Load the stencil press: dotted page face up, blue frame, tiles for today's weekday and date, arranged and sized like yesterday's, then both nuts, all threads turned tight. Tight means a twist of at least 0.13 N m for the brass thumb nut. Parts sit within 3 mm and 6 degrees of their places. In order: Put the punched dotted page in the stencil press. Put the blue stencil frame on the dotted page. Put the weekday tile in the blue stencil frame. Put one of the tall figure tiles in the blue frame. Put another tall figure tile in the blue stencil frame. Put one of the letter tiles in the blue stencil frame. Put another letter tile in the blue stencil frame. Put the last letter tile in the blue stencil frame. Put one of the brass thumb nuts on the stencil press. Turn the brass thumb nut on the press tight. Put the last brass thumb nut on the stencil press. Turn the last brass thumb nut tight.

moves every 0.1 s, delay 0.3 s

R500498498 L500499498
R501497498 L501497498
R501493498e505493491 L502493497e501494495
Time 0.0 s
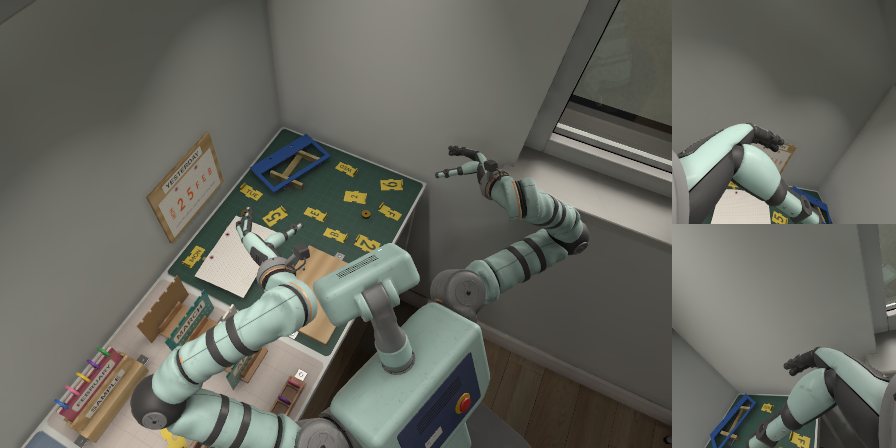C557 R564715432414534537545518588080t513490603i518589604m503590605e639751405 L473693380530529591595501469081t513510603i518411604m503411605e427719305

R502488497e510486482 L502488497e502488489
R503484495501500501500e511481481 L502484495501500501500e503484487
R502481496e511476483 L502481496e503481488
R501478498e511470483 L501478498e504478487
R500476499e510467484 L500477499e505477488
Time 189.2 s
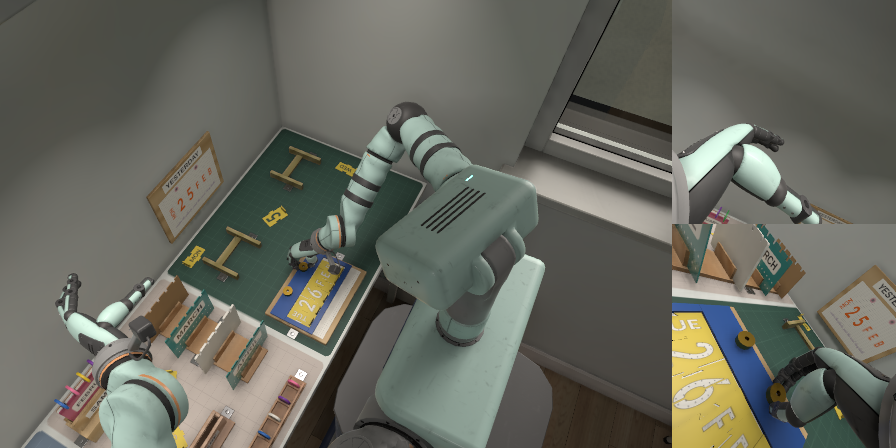C557 R480791409500600500404500528015t507525603i520552605m506553605e542697445 L425652327502528596600501497081t513510603i518411604m503411605e461668217

R501499499500537500500t515518494i497491497
R500498498500526500500i496489496m500494497
R499498498501514500500t509515494i497491497
Rt509516494i498488497m500494498
hold
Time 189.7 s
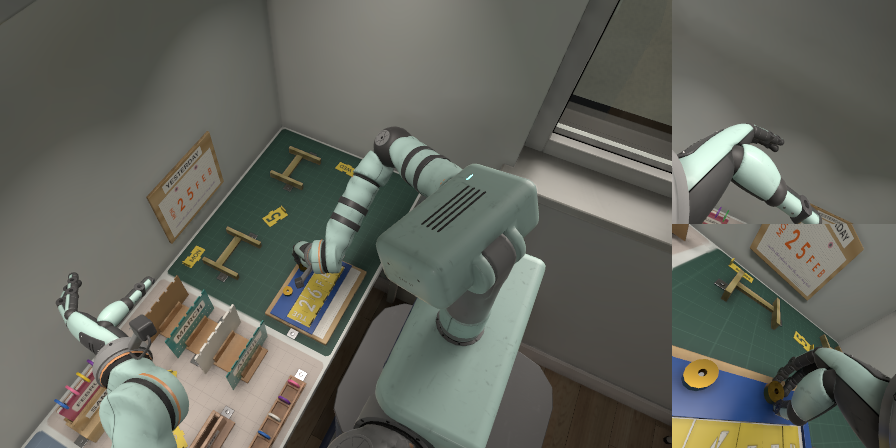C557 R481791410500600500451500587009t505530602i521553605m504549603e535710439 L425652327502528596600501497081t513510603i518411604m503411605e461668217

R498498498
R500499499
Rt510516495i497487496m501494498
hold
hold
Rt509517494m500494497
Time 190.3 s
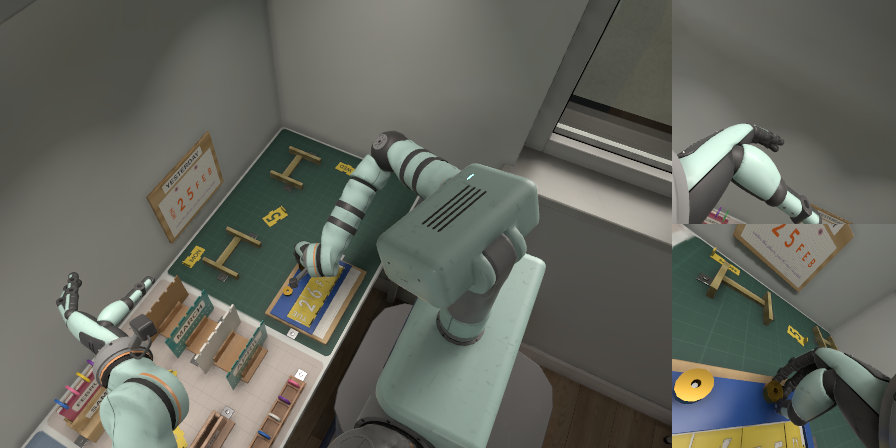C557 R482791410500600501458499591005t505531602i522553605m504545603e534712438 L425652327502528596600501497081t513510603i518411604m503411605e461668217

R499499498i496486495m499493497
R498499498t509513495i496488496m499496498
R497498497t508502500i497496499m500504501
R497498497t508490502i499505500m501513502
Rt507487503i500507500m501515502
Rt510486502i499507499m501514501
Rt509489501m500507500
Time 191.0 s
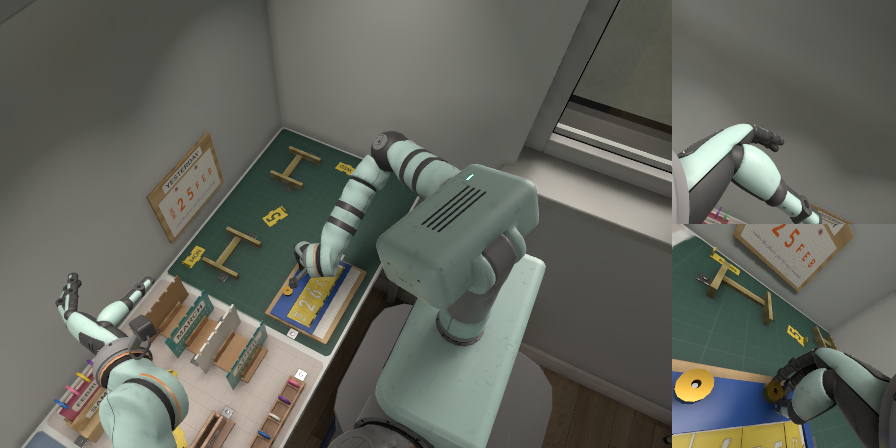C557 R482791410500600501458499591007t504530602i521554606m505547604e534712438 L425652327502528596600501497081t513510603i518411604m503411605e461668217

Rt503496500i499502500m500502500
Rt499501500m500499500
Ri500499500
Ri500499500
hold
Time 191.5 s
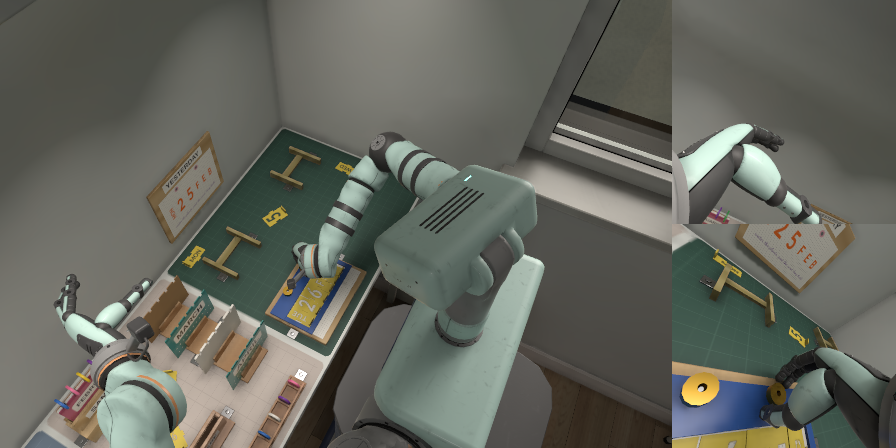C557 R480791409500600501458499591033t515515605i520561605m505562605e533712438 L425652326502528596600501497081t513510603i518411604m503411605e461668217

R500499500500501500500
R500497500
R501494500
R502490501500500501500
R502485504i500501500
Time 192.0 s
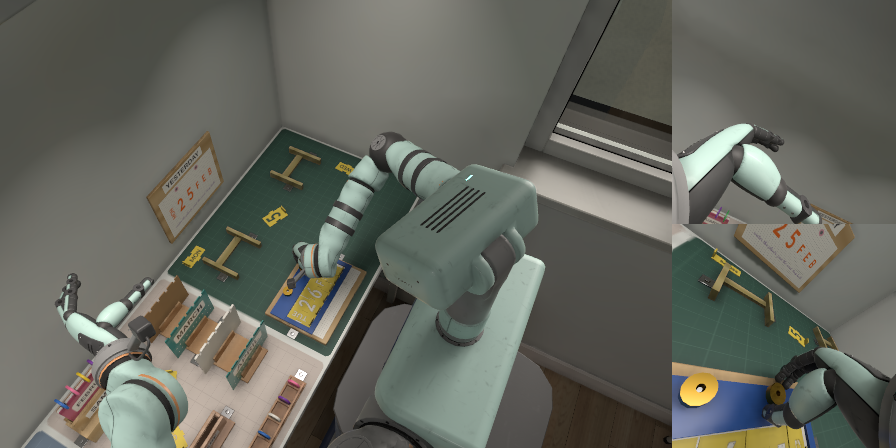C557 R481791409500600501459500591030t513518605i520560605m506561605e533712437 L425652327502528596600501497081t513510603i518411604m503411605e461668217

R503480511502500501500t500495500i500505500m500505500
R505478518505500502500
R506477526506500503500
R507478532507500503500
R508479535508500503500e518481511
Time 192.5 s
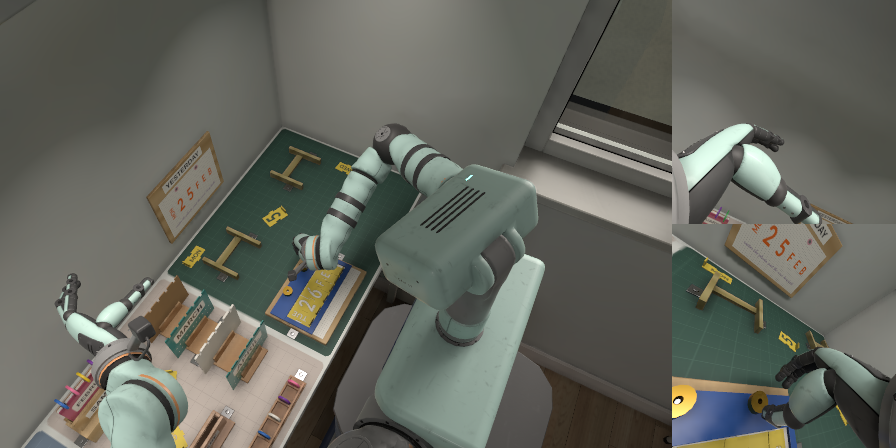C557 R481783413499600503459497591034t513516605i520563605m506563605e535708440 L425652327502528596600501497081t513510603i518411604m503411605e461668217

R509479535508500504500e519480510
R508480532508500504500
R507482528507500503500
R505486522505500502500
R503491514504500501500
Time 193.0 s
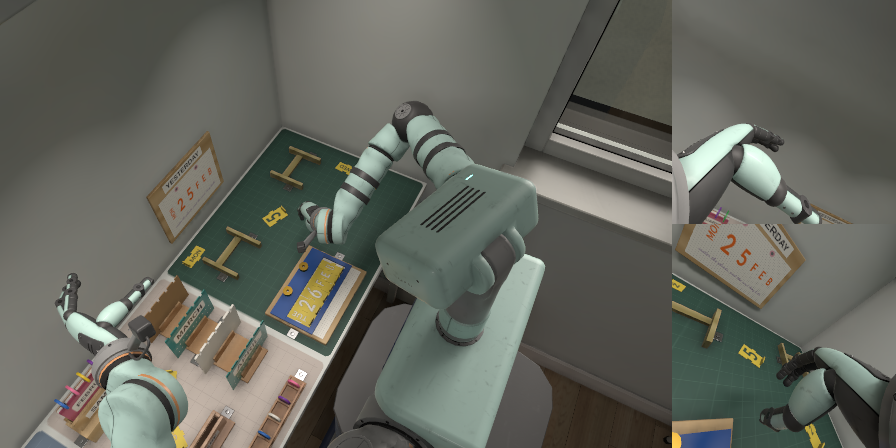C557 R485772431492598517459481589040t513513605i520565605m506566605e545698446 L425652327502528596600501497081t513510603i518411604m503411605e461668217

R502495507
hold
hold
hold
hold
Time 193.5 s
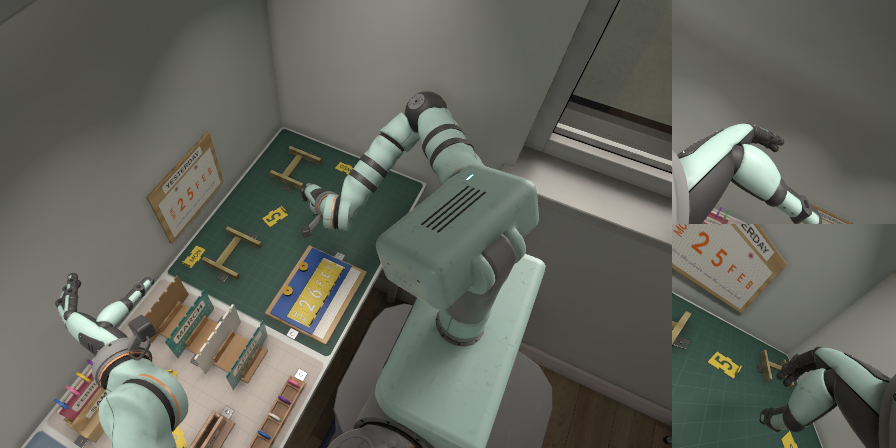C557 R486767440489597524460474588040t513513605i520565605m506566605e552693448 L425652327502528596600501497081t513510603i518411604m503411605e461668217

hold
hold
hold
hold
hold
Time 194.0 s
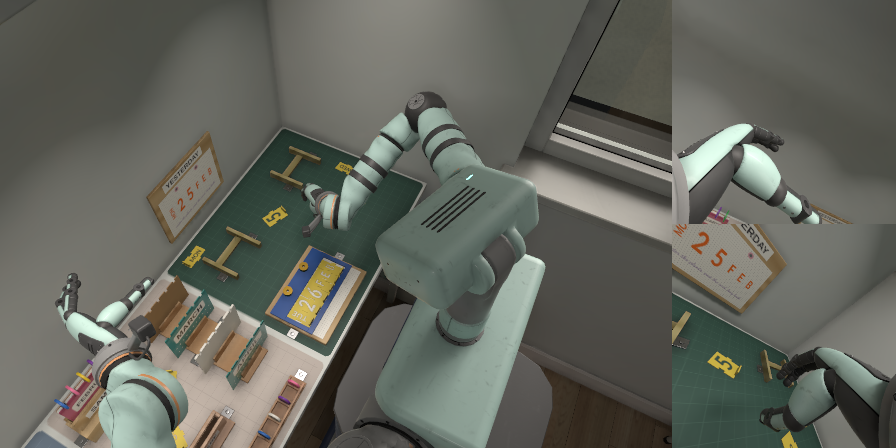C557 R486767440490597524460474588040t513513605i520565605m506566605e552693448 L425652327502528596600501497081t513510603i518411604m503411605e461668217

hold
hold
hold
hold
hold
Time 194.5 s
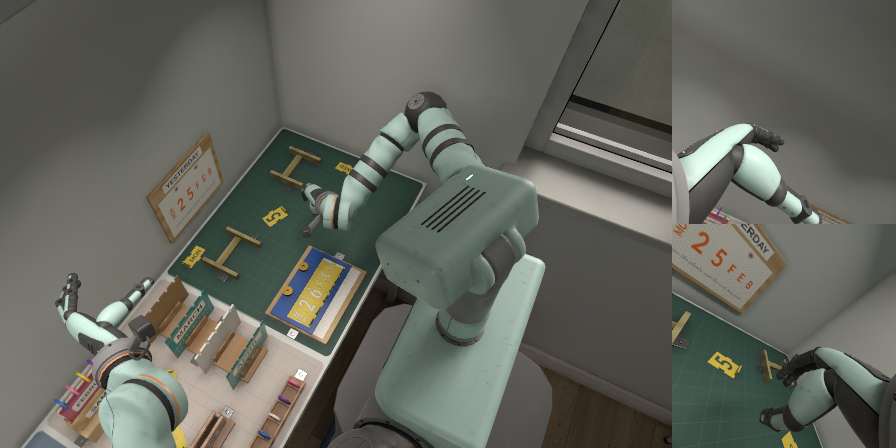C557 R486767440490597524460474588040t513513605i520565605m506566605e552693448 L425652327502528596600501497081t513510603i518411604m503411605e461668217

done
